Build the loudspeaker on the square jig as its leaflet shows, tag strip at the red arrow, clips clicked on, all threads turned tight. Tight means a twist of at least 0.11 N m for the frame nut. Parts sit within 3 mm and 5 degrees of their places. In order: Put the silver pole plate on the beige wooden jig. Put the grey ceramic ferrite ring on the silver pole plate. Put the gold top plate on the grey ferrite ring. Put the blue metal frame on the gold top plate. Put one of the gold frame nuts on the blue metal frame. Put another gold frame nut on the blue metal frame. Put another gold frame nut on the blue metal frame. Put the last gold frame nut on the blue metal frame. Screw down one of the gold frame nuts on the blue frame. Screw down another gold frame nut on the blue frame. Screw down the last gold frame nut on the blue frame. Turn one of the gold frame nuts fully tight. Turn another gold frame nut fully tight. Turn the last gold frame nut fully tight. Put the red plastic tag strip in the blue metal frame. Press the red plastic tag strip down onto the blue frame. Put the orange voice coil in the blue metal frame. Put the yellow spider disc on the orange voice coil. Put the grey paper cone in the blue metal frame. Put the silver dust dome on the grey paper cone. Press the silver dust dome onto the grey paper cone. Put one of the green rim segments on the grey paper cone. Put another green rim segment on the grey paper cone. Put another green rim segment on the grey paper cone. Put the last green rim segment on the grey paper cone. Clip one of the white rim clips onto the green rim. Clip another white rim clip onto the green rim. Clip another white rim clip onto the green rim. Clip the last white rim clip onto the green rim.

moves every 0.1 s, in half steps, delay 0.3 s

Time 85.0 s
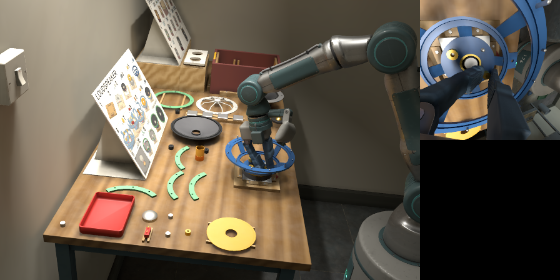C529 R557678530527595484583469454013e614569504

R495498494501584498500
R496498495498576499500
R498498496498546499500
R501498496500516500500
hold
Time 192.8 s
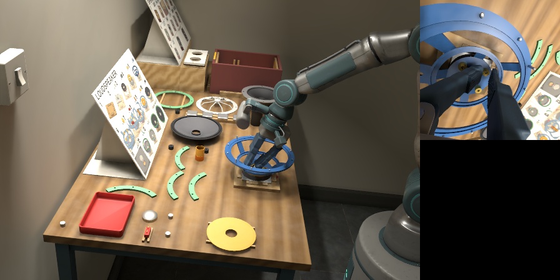C529 R541674532465594498407465494016e633561497

R501498496499420502500
R502496497499420502500
R505496496499420502500
R504498498498422499500
R504498498498424499500
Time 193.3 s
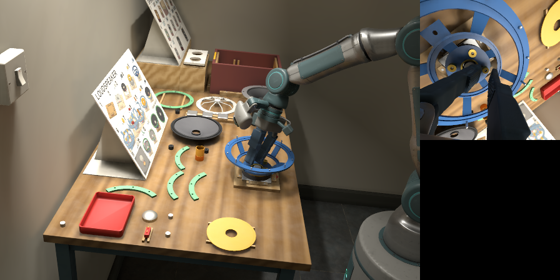C529 R541672531473594478429465438019e629563502

R504498498500432500500
R504498498500458500500
hold
hold
hold
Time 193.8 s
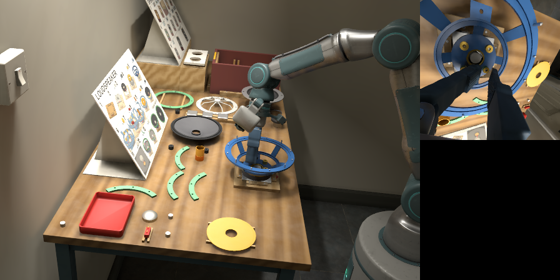C529 R542672531494594466483466408019e619567508

R502510494499502502497
R500520490
R500520490
R501514493
R501510496
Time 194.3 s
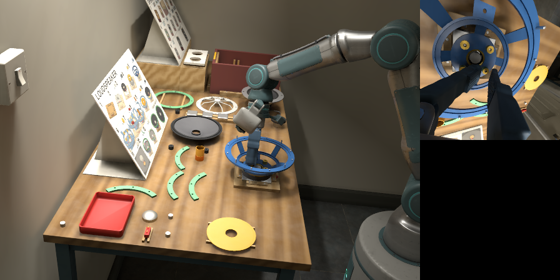C529 R542674530494594465485465408019e618568509

R501508496
R501508496
R502508497
hold
R501502498500500500484
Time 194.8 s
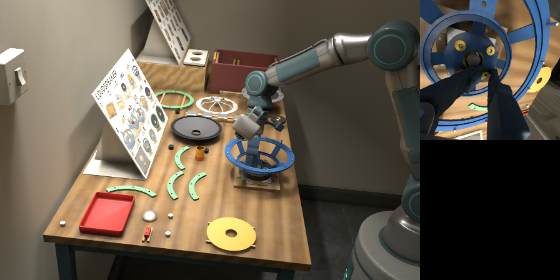C529 R542677529494594465485465408016e616569509

R503504502
R502508507
hold
hold
R502508504
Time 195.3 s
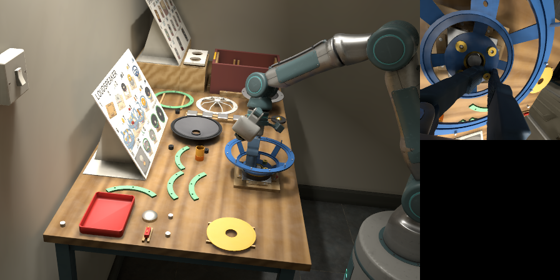C529 R542678529494594465485465408013e616569509

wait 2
R501508506501516498500
R501510506501532498500
R501510506501538498500
R501510506501536498500
R501510506500528500500
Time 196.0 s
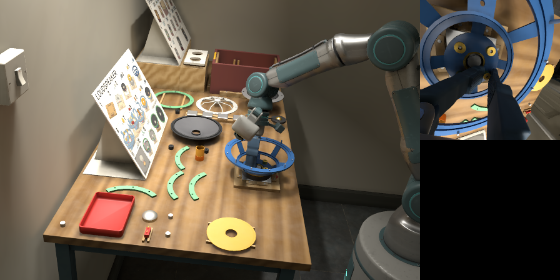C529 R542678529492593465478464409013e616569510

R504510505500520500500
R504510505501516498500
R505510504501514498500
R505510504503512500500
R505510504501514498500
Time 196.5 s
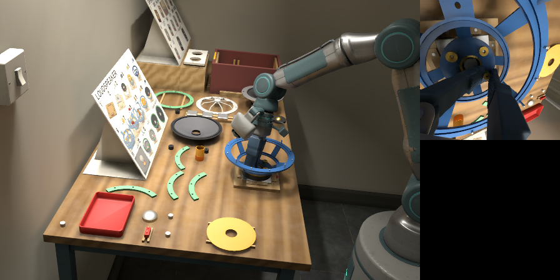C529 R541678530483593468456464418013e619567508

R504510505501524498500
R504510505501534498500
R504510505501538498500
R504510505500538500500
R505510504500538500500
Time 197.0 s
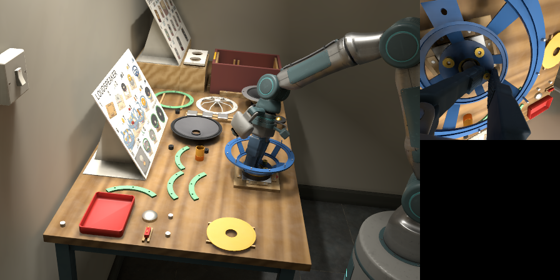C529 R541678530478593472443464426013e622566507

R503498500500496500500
hold
hold
hold
hold
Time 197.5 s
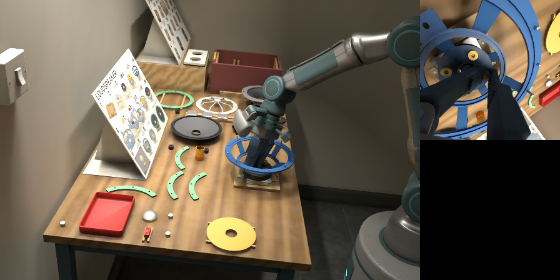C529 R541678530474593475432464436013e625564504

R503506502501516498500
R504514505502532497500
R505514504502538497500
R505514504501538498500
R505514504501538498500
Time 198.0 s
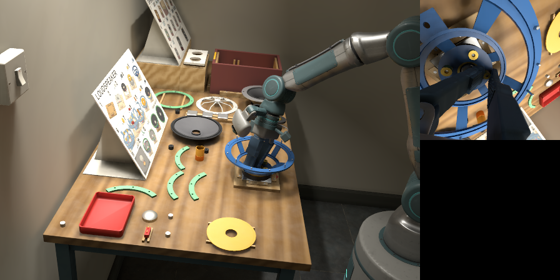C529 R540678531472593477428464441012e625564504

R505514504501538498500
R506514502501538498500
R506514502500538497500
R506514502498538499500
R506514502498536499500
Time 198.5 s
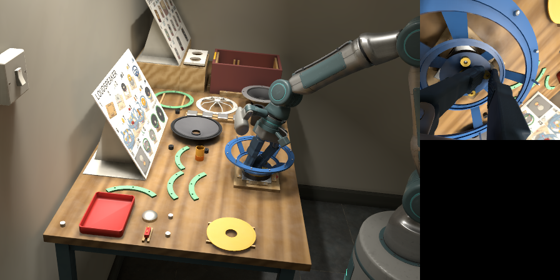C529 R540678532466593489412464469012e628563501

R506514499500524497500
hold
hold
hold
R503508500500502500510
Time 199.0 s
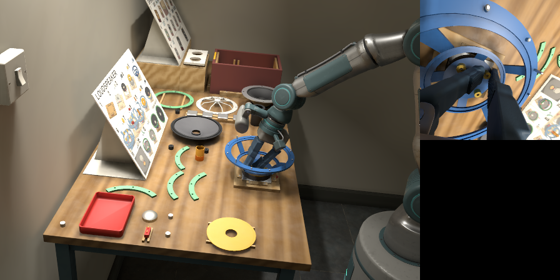C529 R540678532465593498407465494013e631562498

R500502500500502497504
R500502500500500497500
hold
R506506499500500500500
hold
hold
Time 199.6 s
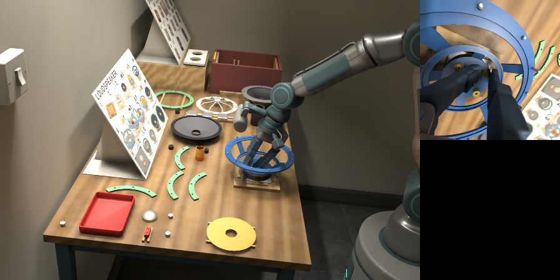C529 R539678532465594498406465494019e630562498

hold
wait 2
R501498498
R503490500
R506478499
R509470505500502500500
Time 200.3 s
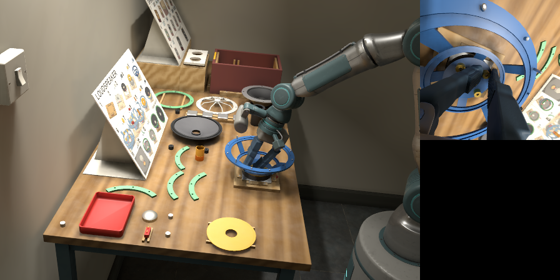C529 R540678532466594498406465495016e630562498

R511472521500512500500
R511480541500522500500
R508488552502528501500
R506494551502530501500
R504496531500518500500
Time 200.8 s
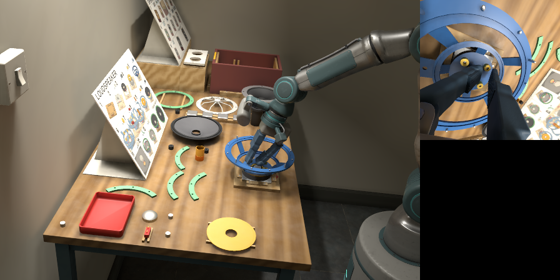C529 R542673535465594500406465500017e634561497

R503498510500506500500
hold
hold
hold
hold
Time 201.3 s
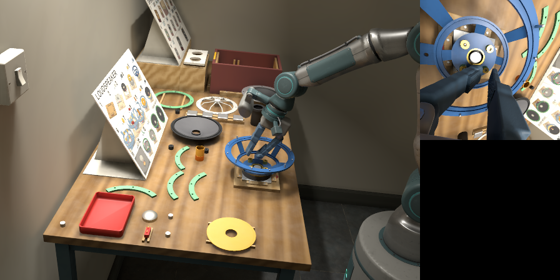C529 R542672544465594505408465516017e634561499

R497510500
R493520499
R493522499
R497514500
R500510500
R498508499
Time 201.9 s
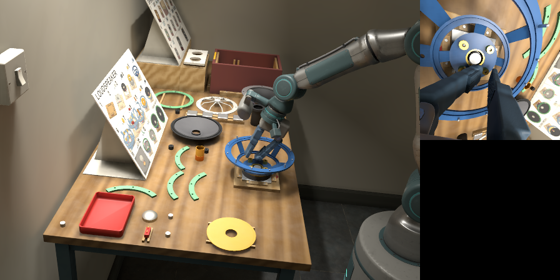C529 R541674544466594506408465515017e632561500

R498508499
R498508499
hold
R500504500500502500484
R504508498
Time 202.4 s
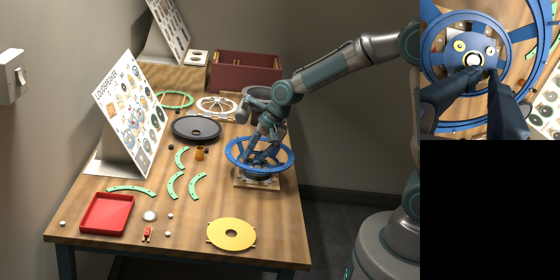C529 R540678544465594506408465515016e629562501

R510512497
hold
hold
hold
R508510499500514497500
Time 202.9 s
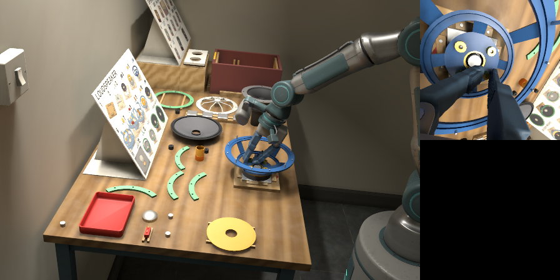C529 R541678544465594506408465516013e630562501

R508512499500530497500
R508512499500536500500
R508512499498538499500
R508512499498538499500
R508512499498536499500
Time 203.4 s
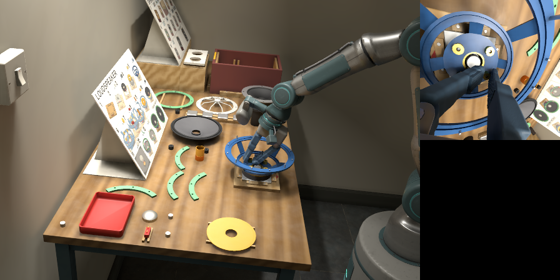C529 R541678544466593510410464526013e630562500

R508512499498528499500
R507512498498520499500
R507512498498516499500
R507512498498514499500
R507512498500514497500
